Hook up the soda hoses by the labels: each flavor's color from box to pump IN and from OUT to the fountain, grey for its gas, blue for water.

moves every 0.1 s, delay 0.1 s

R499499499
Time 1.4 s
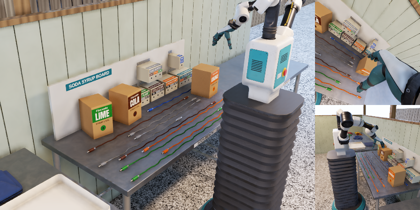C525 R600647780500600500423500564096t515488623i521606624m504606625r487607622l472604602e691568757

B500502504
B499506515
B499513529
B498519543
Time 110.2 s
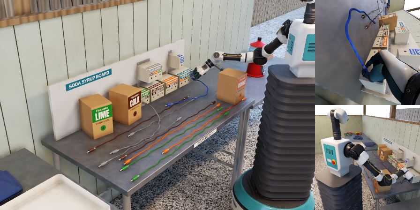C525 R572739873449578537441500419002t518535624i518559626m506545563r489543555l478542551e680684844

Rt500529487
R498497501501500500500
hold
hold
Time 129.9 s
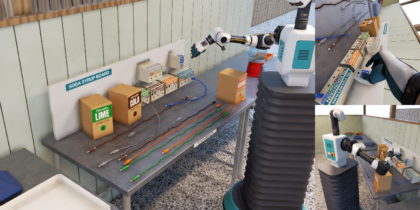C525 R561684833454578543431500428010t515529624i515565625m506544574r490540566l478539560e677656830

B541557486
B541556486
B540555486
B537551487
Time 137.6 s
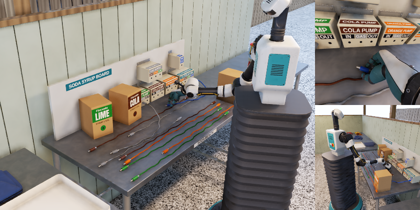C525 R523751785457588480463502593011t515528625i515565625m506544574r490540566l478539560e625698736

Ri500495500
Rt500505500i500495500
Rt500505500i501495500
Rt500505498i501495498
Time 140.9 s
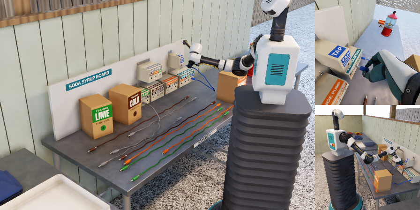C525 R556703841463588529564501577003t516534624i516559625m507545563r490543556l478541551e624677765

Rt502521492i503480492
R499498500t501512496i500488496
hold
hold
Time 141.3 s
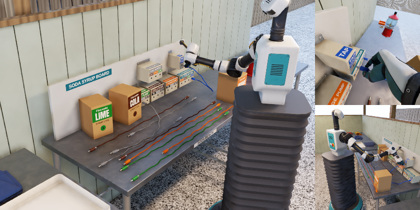C525 R554703843464588530564500577003t516535624i516560625m507545563r490543556l478541551e621677764

R500498498
hold
hold
R501498498
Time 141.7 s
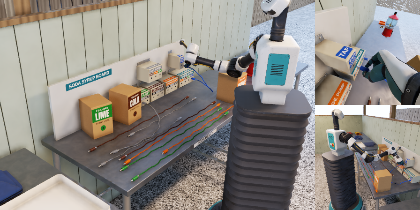C525 R554703842464588530564500577003t516535624i516560625m507545563r490543556l478541551e621677764

hold
hold
hold
R499497501498500498500
R497496503496500495500
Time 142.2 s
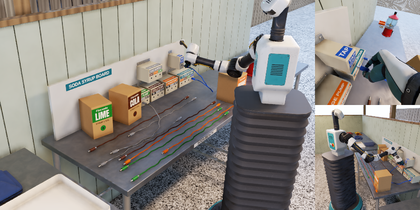C525 R554703843465589529564500577003t516535624i516560625m507545563r490543556l478541551e620677764

R495496502
R496498501
R498499501
R499498501
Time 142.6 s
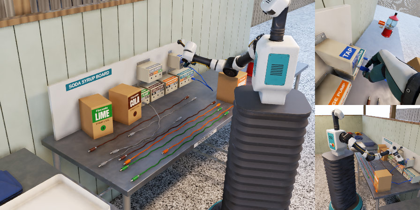C525 R552703844468591527564500577003t516535624i516560625m507545563r490543556l478541551e615675763

R499497500
R499497500
R499498500
R499498500
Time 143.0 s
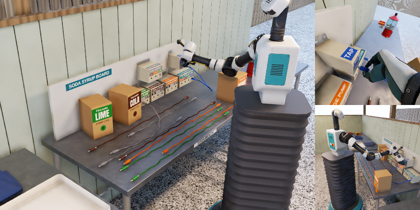C525 R551703845468591527564500577003t516535624i516560625m507545563r490543556l478541551e614675763

hold
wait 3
R501498499
R502498499
hold
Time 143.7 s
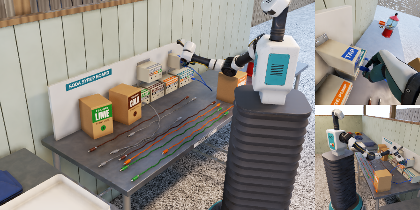C525 R551703845468591527564500577003t516535624i516560625m507545563r490543556l478541551e613675763

hold
hold
R499497500500502500500t500511497
R497497501500504500500
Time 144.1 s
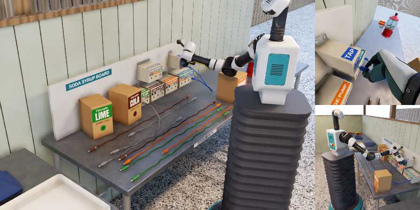C525 R551703845468591527564500577003t516535624i516560625m507545563r490543556l478541551e613675763

R495498501500504500500i502488496
R495498501500503500500t503512496
R494498501t504514495i503485495
R495498502500501500500t505516494i503483493
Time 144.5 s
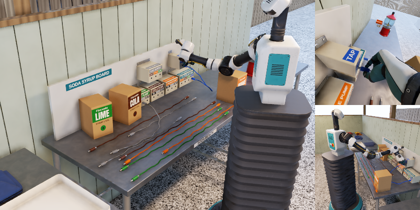C525 R550703846470591528568500573003t513535624i516560625m507545563r490543556l478541551e607673761

R496499501t505518493i503481492
Rt505520492i503479491
Rt506523491i504477490
hold
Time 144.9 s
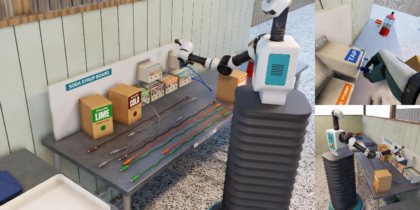C525 R549703846470591528569500573002t513535624i516559625m507545563r490543556l478541551e606672761

hold
R499499499t505521492
R500500498
R500500498
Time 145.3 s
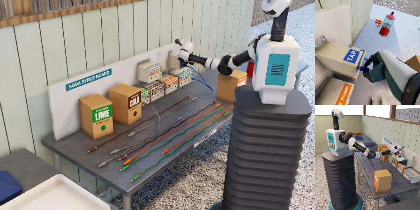C525 R550703846470591528569500573002t515536624i522559625m507545563r490543556l478541551e607672761

Rt506522491
hold
hold
hold
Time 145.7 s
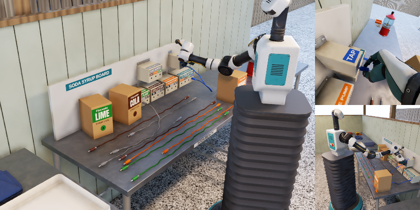C525 R550703846470591528569500573002t516536624i522559625m507545563r490543556l478541551e607673761

R500498499500500500500
Rt507522491i499476489
hold
Ri500477490
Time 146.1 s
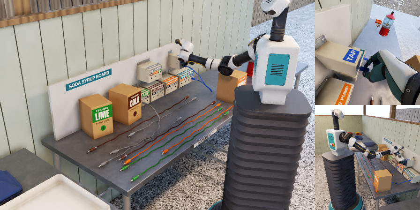C525 R549703846470591528569500573002t515534624i516558625m507545563r490543556l478541551e607673761

Rt508524491i503481492
hold
R501498499
hold
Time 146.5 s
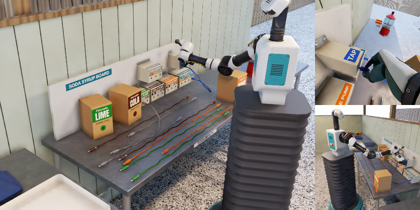C525 R549703846470591528569500573003t515534624i516558625m507545563r490543556l478541551e607673761

hold
R502498499
hold
Rt505514495i502489496
Rt500501500i500499500
Rt500498500i500502500
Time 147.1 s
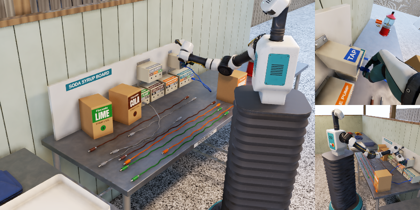C525 R549703846470591528569500573003t515534624i516559625m507545563r490543556l478541551e607673761

Rt500496500i499504500
hold
Ri500501500
R503499497502499502500
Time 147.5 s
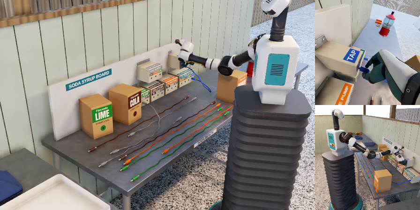C525 R550703846470591528569500573009t515529624i515562625m507545563r490543556l478541551e607673761

R507500494505497506500i499500500m500500502r500499501l500499501
R511500491507496509500i500501500r500499502l501498503
R513500490508496510500i500502500m500499507r500498506l501498505
R510499491507496508500
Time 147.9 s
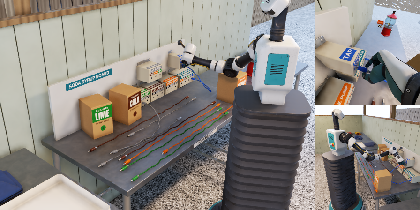C525 R552704845463587533566500575009t515529624i515563625m507545564r490542557l478540552e618677763

Rm500500504r500499504l500500503
Rm499501503r500499504l500500503
Rm500500502l500500502
R500499499m500500502r500500502
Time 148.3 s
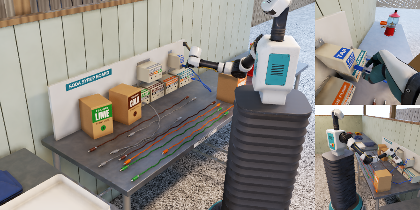C525 R554704843456582536564500577010t515529624i515564625m506544570r490540564l478539557e627679764

Rt500505500i500497500m500499504r500500502l501500502
R500499499
Ri500496500
Rt500504500i500496500
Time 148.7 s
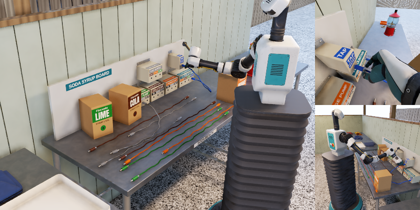C525 R554704843456582536564500577004t515533624i516562625m506543574r490540566l479539560e627679764

R500498498t500504500i500496500
Rt500499500i501496500
Ri501496500
Ri500496500
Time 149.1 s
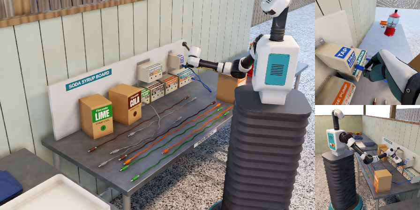C525 R553704843456582536564500577001t515534624i516558625m506543575r490540566l479539560e627679764

Ri500496500
R500498499t500506499i500496499m500500499
R499498499t501511497i502492496m500500497r500500497l500500498
Rt501509498i501494497l500500497
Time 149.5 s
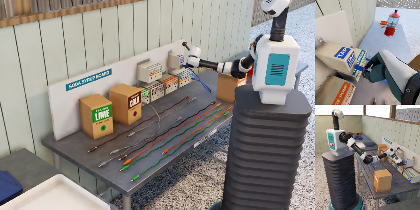C525 R554704843456582536564500577000t515534624i516555626m506543574r490540566l479539560e627679764

Rt501509497i501492497m500500497r500500497
R500498499t501509498m500500497r500500497l501500497
Rm500500497r500500497
R500497499t501510497i501491497m500500497r500500497l501501498
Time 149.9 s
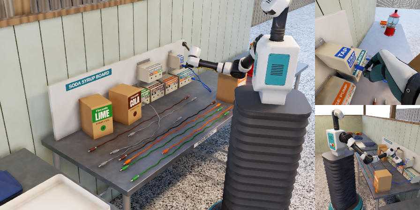C525 R553704843456582536564500577000t515536624i516555625m506543571r490540563l479539556e627679764

R500496499m500500497r500500497l500500498
R498496500i502490497m500500497l500500498
R497496501t502511497i502489496m500500497r500501497l500500498
R495497501t502512496i502487495m500500497l500501498
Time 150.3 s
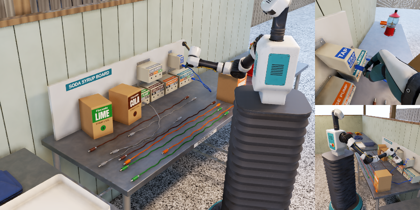C525 R553704843456582536564500577000t514536624i516556626m506544567r490540559l479540553e626679764

R494497501t503514495i503486494m500500497
Ri503485494m500501498r499501499l500501499
Rl500501499
Rm500501499r499501499
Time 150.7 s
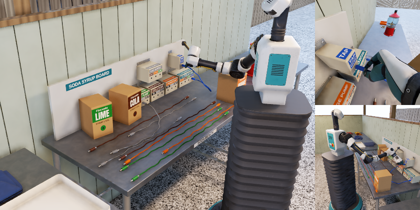C525 R553703843456582536564500577000t514537624i517556625m507544563r490541557l479541552e625679763

hold
R495498501
R494498502r500502499
R493497503
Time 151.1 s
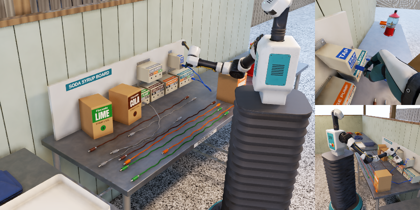C525 R553703843457582536564500577000t513537624i517556625m507545563r490542556l478541551e624679763

R491497503
R490497504
R488497504
R487497504
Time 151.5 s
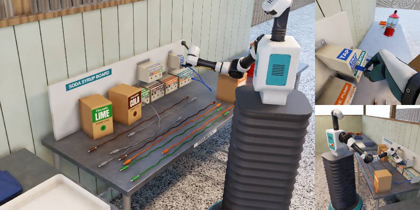C525 R552703844457583536564500577000t512537623i517556626m507545563r490543556l478541551e622678763

R489498502
hold
hold
hold
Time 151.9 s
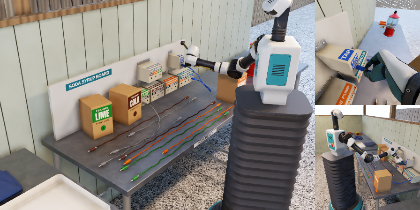C525 R552703844457583536565500576000t512538623i516557626m507545563r490543556l478541551e620678762

hold
R497498500i502485494
R502498498t504507498i502490496m500500502r500499502l500499501
R503499497t503498500i500500499m500499505r500498506l501498506
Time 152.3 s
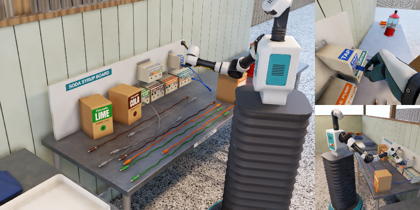C525 R552703844456582536564500577000t513538623i516557625m507545563r490543556l478541551e623678763

R502498497t502492501i499507500m500497508r500499506l501498505
R502493496t502491501i499508500m500499508r500498508
R504489495t501492501i499508500l500500502
R508484494t500497500i499504500m500501503
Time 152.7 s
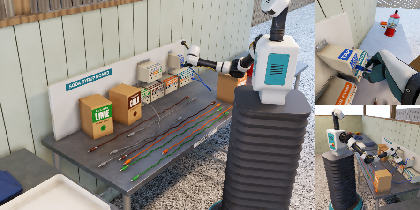C525 R553701843456582536564500577009t515529624i515564625m507543572r490540565l479539556e626678765

R511480491i500501500m500500502l500500502
R515481485500497497500i500499500
R517485480501493493500l500500502
R514493480501490489500
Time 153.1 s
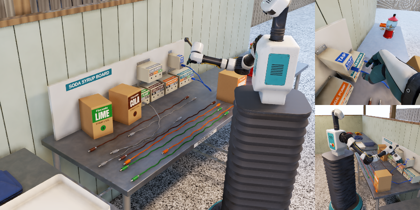C525 R559695838458584535560497580010t515529624i515565625m507543574r490540566l478539558e637674770

R510500481501489487500l501500501
R507505483502488486500
R506507484502487486500
R506508484501487485500
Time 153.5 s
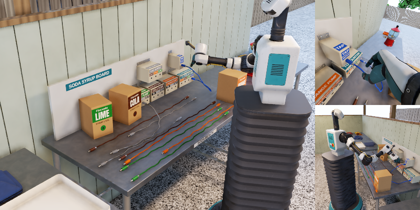C525 R563697830470590531543484589010t515529624i515565625m507543574r490540566l479539559e643673771

R505509484501488486500
R504510484502488486500
R503511485502488486500
R502512485502488486500
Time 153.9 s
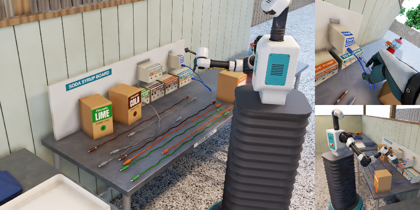C525 R565702824484594529522475594010t515529624i515565625m507543574r490540566l479539559e645676768

R502513485501488486500
R500514486501487486500
R498514487502487486500
R496515488502488486500
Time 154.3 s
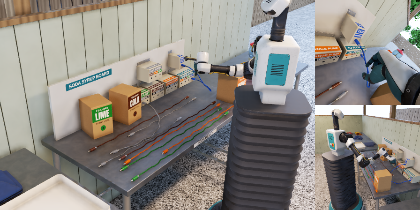C525 R566707819497596528502472596010t515529624i515565625m507543574r490540566l479539559e646681764

R494515489502488486500
R491515490501487487500
R490516492501487486500
R489516494502488486500
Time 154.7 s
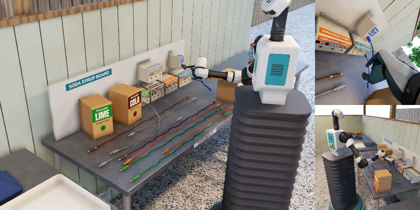C525 R563715815513594532475472593010t515529624i515565625m507543574r490540566l479539559e640689754

R487515495502488486500
R486514496502487487500
R487514497502487487500
R487515498502488486500
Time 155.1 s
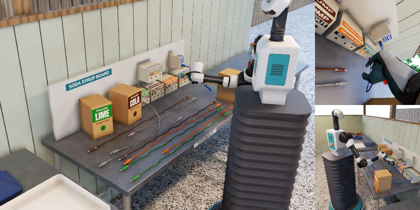C525 R558722814525589538453477585010t515529624i515565625m507543574r490540566l479539559e633693748

R488515498502488486500
R489516498502488487500
R490517498502487487500
R492517497501487487500
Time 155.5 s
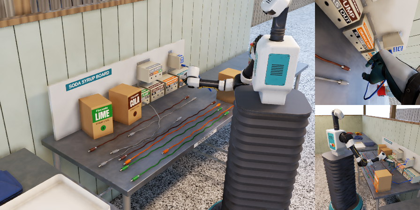C525 R554729814535583544437485576010t515529624i515565625m507543574r490540566l479539559e628695744

R493517498501488487500
R495518498501491490500
R496517498501493493500
R498515498
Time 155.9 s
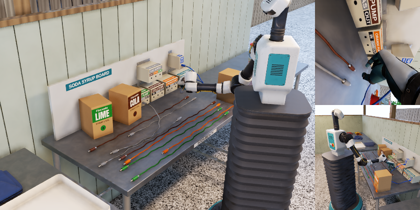C525 R551737813541575552423497564010t515529624i515565625m507543574r490540566l479539559e623696739

R500511499501499499500
R501506499
hold
hold
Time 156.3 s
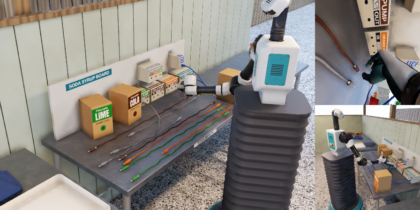C525 R551741813541574553423498564010t515529624i515565625m507543574r490540566l479539559e622696738

hold
R501506500500499500500t500502500i500498500
R501514501500497500500t501507498i501493498m500500498r500500498l500500499
R501516500t500502500i500498500m499500500r500501500l500500501
R501514499500498500500t501506498i501494498m500500499r500500499l500500499
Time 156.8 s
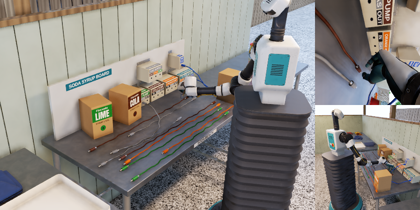C525 R551745814540574554421498562005t515533623i516561624m507543573r490540565l479539559e622696738

R500510499t500499501i500501501m500500501r500500501l500500501
R500507499t499497501i499503501
R500504499
R500503499t500497501
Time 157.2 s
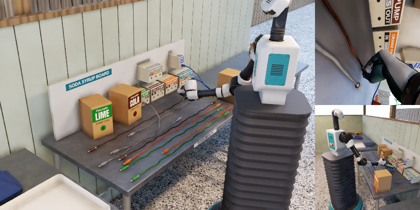C525 R551750814540574554421498561006t515532624i515562625m507543574r490540566l479539560e621696737

R500502499
R501502499
R501501499
Rt501500500
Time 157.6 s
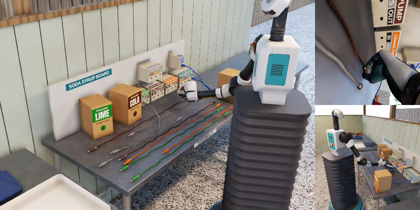C525 R551751814539574555421498561008t514530624i515563625m507543574r490540566l478539560e620696737

hold
Rt502500500
Rt502506500i501495500
hold
Ri501494500
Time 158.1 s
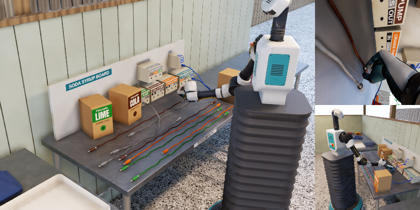C525 R551751814539574555421498561005t514533625i515562626m507543574r490540566l478539560e620696737

Rt501501500i500496500
Rt502512496i502487495m500500499r500500499l500500499
Rt503523491i504477490m500500497r500500497l501500497
Rt505530486i506471485
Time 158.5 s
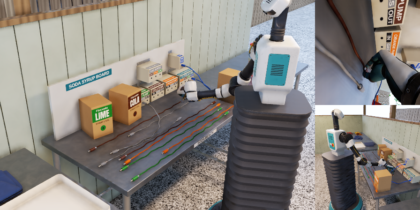C525 R551751814539574555420497561003t514534624i516560626m507543573r490540566l478539559e620696737

Rm500500497r500500497l501501497
Rt504529487i506471486m500500497r500500497l501500497
Rt504528488m500500497
Rm500500497r500500497l500500498
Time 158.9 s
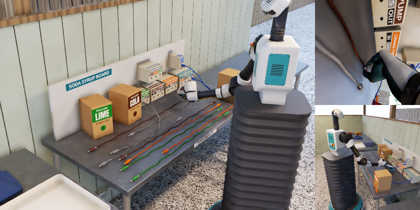C525 R551751814539574555420497561001t514535624i516559625m507544569r490540561l479539555e620696737

R502497499
R500480497m500500497r500501497l500500498
R497462496500499500500t504525490i505474489m500500497l500501498
R495460494500494500500t503522492i504478491m500500497r500501498l500501498
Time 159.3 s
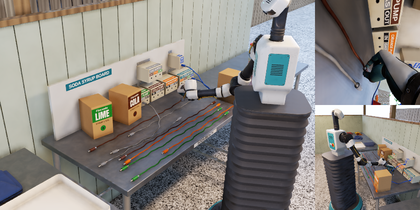C525 R550744813539574555420497560001t514535624i516559625m507544566r490541558l479540553e622696738

R495467492500488500500t502514496i502485495m500500497r500501498
R495475490500484500500t502513496i502486495m500501498l500501499
R492479489500483499500r499501499
R490483486500482499500r499501499l500501499
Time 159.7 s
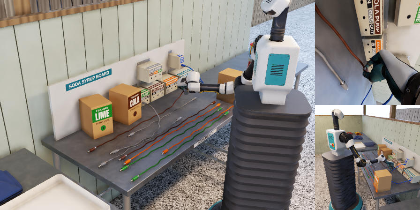C525 R547733810527574562409498542003t514534624i516559626m507545563r490542556l478541551e630697741

R488486484500482500500
R488490483500482500500
R487492483500482500500
R486495482500481500500
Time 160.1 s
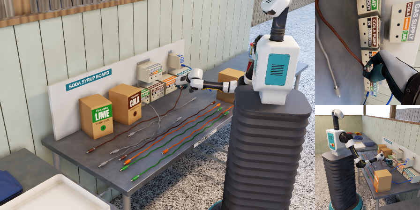C525 R541729803510574567401498516003t514534624i516560626m507545563r490542556l478542551e635697742

R486496482500481500500
R486497483500482500500
R486497483500482500500t502516495i502485495r500501500
R486497483500482500500t502514495i502486495
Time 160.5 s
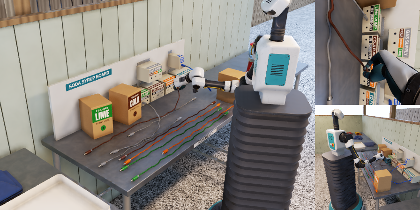C525 R535728797494574567400499492003t514534624i516560626m507545563r490542556l478542551e636697742

R486496482499482500500t503516495i503485495
R486497482499482500500t503518494i503482493
R486497483500481500500t502515495i502485494
R486498484500481499500t502518494i503482493
